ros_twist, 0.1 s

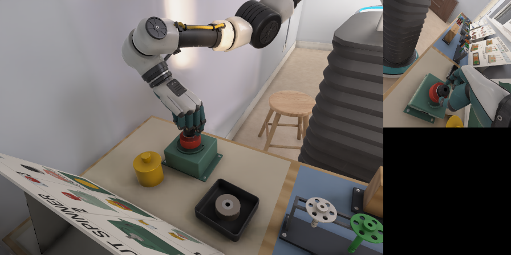R 530 -341 120, 1 0 -100, -12 99 0, 23, tips 15 20 124, 15 73 125, 6 44 74, -10 40 66, -21 39 60. Base. Camera 861 -9 486, -57 -55 -61, -65 76 -8

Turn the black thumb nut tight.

twist: {linear: {x: 0.000, y: 0.000, z: 0.000}, angular: {x: 0.00, y: 0.00, z: 0.00}}
gripper: {position: 0.023}
thumb: {thumb_x: 0.000, thumb_y: 0.000, thumb_z: 0.000}
index: {index_x: 0.000, index_y: 0.000, index_z: 0.000}
middle: {middle_x: 0.000, middle_y: 0.000, middle_z: 0.000}
ring: {ring_x: 0.000, ring_y: 0.000, ring_z: 0.000}
little: {little_x: 0.000, little_y: 0.000, little_z: 0.000}
cmd_vel: {linear: {x: 0.000, y: 0.000}, angular: {z: 0.00}}
